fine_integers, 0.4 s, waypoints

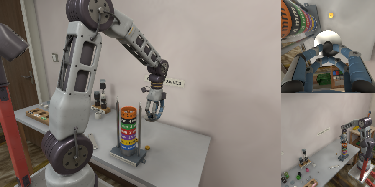R 696 -118 229, 0 0 -100, 99 -14 0, 20, tips 19 -18 146, 18 18 147, -18 6 143, -18 -6 143. Base. Camera 6 -414 599, 83 46 -32, 49 -87 3
69641,-11766,22908,-23672,-20650,38,2022,1891,-1807,14638,1842,1814,14653,-1842,603,14267,-1842,-618,14272,0,0,0

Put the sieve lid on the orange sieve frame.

70631,-4315,30408,-23870,-20399,27,556,1887,-568,14158,1842,114,14042,-1842,21,14020,-1842,-117,14024,1,15,0
